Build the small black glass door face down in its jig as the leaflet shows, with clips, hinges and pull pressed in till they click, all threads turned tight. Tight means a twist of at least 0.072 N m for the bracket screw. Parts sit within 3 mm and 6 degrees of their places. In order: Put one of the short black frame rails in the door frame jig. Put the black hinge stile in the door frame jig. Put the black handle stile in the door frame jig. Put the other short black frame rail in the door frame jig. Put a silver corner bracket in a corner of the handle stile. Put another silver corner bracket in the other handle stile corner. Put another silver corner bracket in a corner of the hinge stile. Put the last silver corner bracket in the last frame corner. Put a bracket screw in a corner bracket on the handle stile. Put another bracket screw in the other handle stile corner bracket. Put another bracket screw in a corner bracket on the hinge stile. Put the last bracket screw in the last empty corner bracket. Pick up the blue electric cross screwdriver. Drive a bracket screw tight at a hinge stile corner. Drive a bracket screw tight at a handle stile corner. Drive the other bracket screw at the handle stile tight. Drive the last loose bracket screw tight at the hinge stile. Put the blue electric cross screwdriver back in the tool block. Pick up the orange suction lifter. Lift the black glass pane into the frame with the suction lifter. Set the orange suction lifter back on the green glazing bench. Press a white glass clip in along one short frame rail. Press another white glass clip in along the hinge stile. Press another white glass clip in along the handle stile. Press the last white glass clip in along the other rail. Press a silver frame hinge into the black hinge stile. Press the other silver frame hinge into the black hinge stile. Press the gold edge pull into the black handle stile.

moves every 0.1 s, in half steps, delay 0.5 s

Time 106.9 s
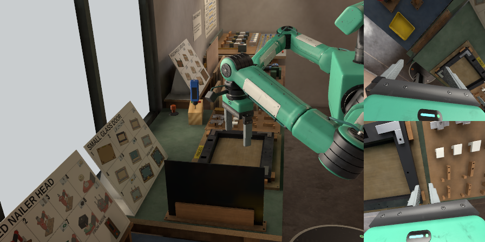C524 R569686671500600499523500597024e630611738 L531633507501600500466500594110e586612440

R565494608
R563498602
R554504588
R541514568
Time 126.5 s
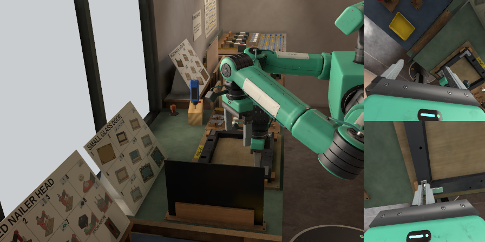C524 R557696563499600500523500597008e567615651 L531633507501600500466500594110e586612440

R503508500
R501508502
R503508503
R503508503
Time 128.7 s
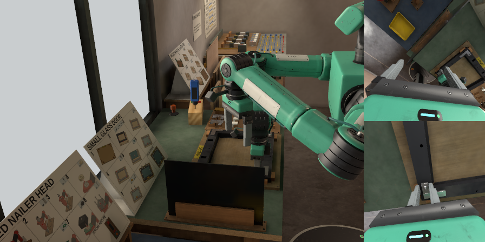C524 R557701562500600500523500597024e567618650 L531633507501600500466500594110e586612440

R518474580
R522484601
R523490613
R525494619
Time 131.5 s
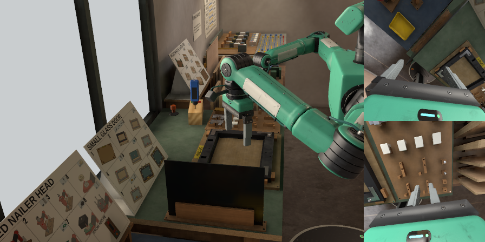C524 R586685707500600499523501597024e668621747 L531633508501600500466500594110e586612440

R501534504500500500500
R500520500
R502506499
hold
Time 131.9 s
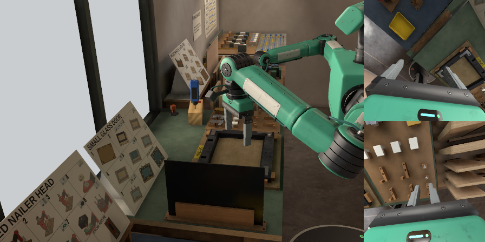C524 R589690722500600500524500597024e679625746 L531633508501600500466500594110e586612440

hold
hold
hold
hold
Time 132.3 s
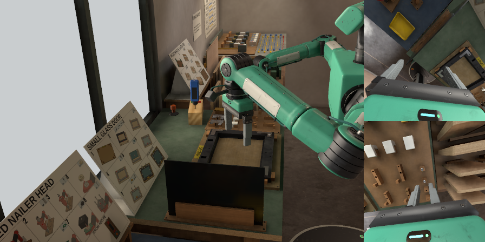C524 R589694723500600499524500597024e678626746 L531633508501600500466500594110e586612440

R500498497
hold
hold
hold
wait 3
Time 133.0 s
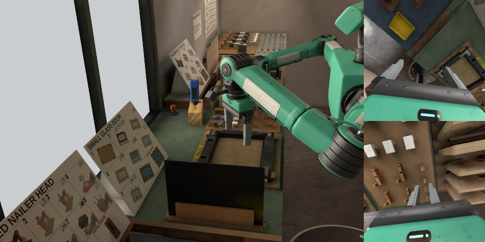C524 R589694723500600500524500597024e678626746 L531633508501600500466500594110e586612440

R501516502
R503530503501500502500
R501534502
R503530500
R500526500
R502522499
R502512499
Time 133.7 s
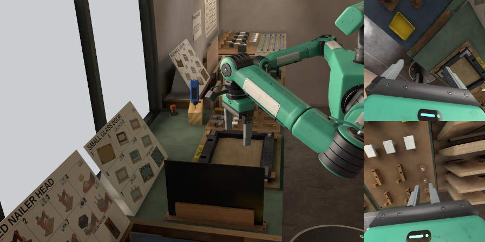C524 R589697723500600500524500597024e678626746 L531633508501600500466500594110e586612440

hold
hold
R502498499500500500476
hold
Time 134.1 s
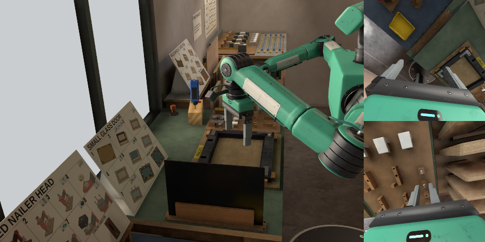C524 R589703723500600500524500597024e677627746 L531633508501600500466500594110e586612440

hold
hold
hold
hold
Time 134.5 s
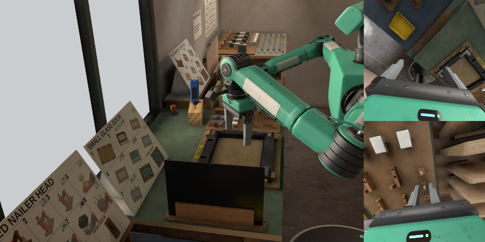C524 R590704723500600500524500597024e677627746 L531633508501600500466500594110e586612440

R502478499
R499458496
R492450488
R483456478e473482500
R466464461e449474502
R451470447e426468501
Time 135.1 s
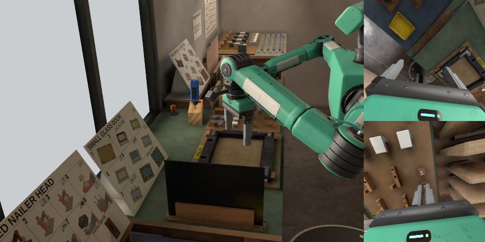C524 R590704723500600500524500597008e677627746 L531633508501600500466500594110e586612440

R438478432
R427484420
R423488413
R423490413
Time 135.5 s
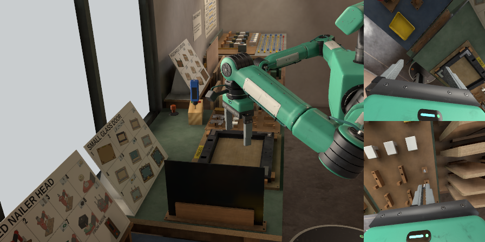C524 R586695720500600500524500597008e672623747 L532633508501600500466500594110e586612440

R422490414
R423492413e386474462
R423490413
R423490416
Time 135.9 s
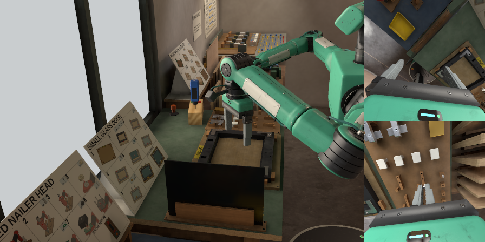C524 R574691707500600500524500597008e657618746 L531633508501600500466500594110e586612440

R423492416
R427494417
R437498428e416496441
R448506441e434498449
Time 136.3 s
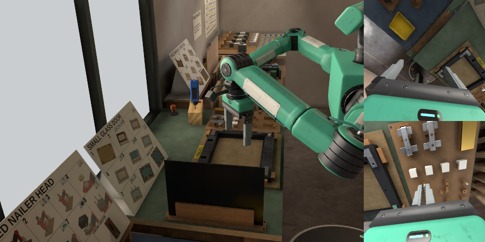C524 R555689687500600500524500597008e627612737 L531633508501600500466500594110e586612440

R461516459498500501500
R476524476
R491530489
R497530497
